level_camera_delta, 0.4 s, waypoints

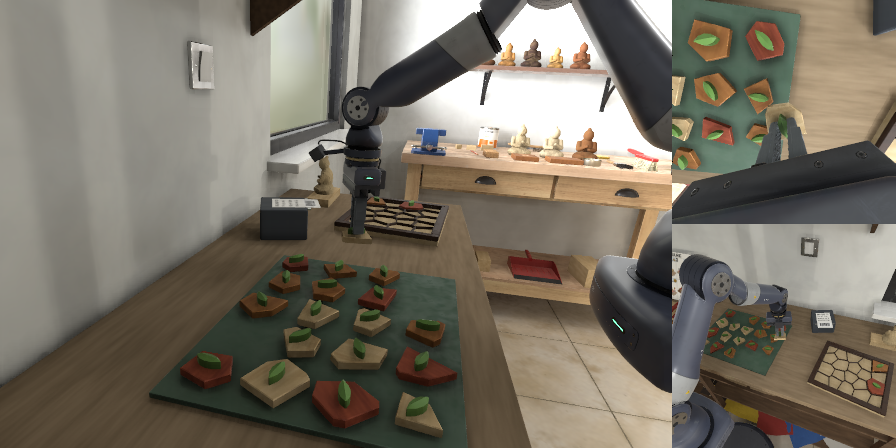R 54 251 779, 0 100 -1, -18 1 98, 12. Base. Camera 344, 2 30 95, 100 -5 0

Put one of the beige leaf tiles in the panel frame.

R579501618500521500488 B500500500
